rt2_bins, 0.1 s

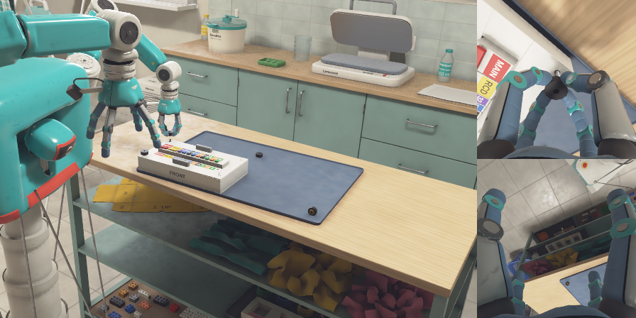R 391 -150 367, 0 0 -100, 0 100 0, 126, tips 0 -73 123, 72 0 123, 0 72 123, -72 0 123. L 198 567 96, 0 0 -100, -95 32 0, 19, tips 0 16 122, 16 0 122, 0 -17 122, -16 0 122. Base. Camera 848 -1022 756, -22 89 -40, 97 26 4

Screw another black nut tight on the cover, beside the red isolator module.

0 128 128 128 128 128 128 0 128 128 128 128 128 128 128 128 128 128 128 128 128 128 128 128 128 128 247 128 128 128 128 128 128 128 128 128 129 128 127 128 128 128
